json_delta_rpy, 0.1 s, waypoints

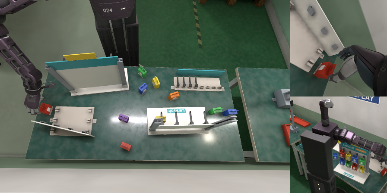R 344 -492 120, -8 -25 -97, 95 -32 0, 64, tips 13 1 104, 18 78 106, 3 78 106, -11 78 103, -23 76 91. Base. Camera 676 -8 920, -33 11 -94, 20 98 4

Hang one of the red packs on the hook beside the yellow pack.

{"arm": {"position": {"x": -4.8, "y": -14.8, "z": -52.5}, "rotation": {"roll": 0.0, "pitch": 0.0, "yaw": 0.2}, "grip": 0.81, "thumb": {"thumb_x": -0.8, "thumb_y": -0.8, "thumb_z": 0.0}, "middle": {"middle_x": 0.1, "middle_y": 0.7, "middle_z": -0.1}, "ring": {"ring_x": 0.0, "ring_y": 0.2, "ring_z": 0.0}, "little": {"little_x": -0.6, "little_y": 2.8, "little_z": -1.4}}, "base": {"forward": -0.2, "left": -0.1, "turn_left": 0.0}}
